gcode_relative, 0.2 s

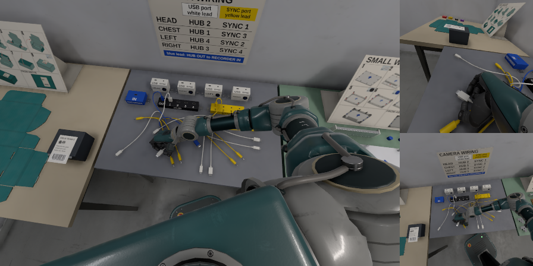R 394 67 0, -29 31 -90, 72 69 0, 12, tips 17 27 107, 17 66 108, 6 44 74, -10 40 66, -22 39 58. Base. Head -18 65. Camera 111 -22 741, 39 -13 -91, -31 -95 0

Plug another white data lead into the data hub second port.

G91 G1 X0.6 Y-1.0 Z-0.9 A-0.1 B-0.2 C-4.0 S11.4
M100 (thumb) -0.1 1.2 -0.1
